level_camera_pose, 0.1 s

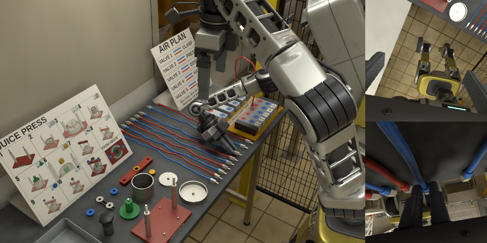R 192 928 1057, 65 61 -45, 57 0 82, 11. L 64 389 667, 0 100 0, 35 0 93, 110. Base. Camera 952, 0 60 80, 100 0 0
R548732514565561455557500582011 L516597417500600500535500593110 B500500500

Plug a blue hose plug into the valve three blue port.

R549722514561567458557500582000
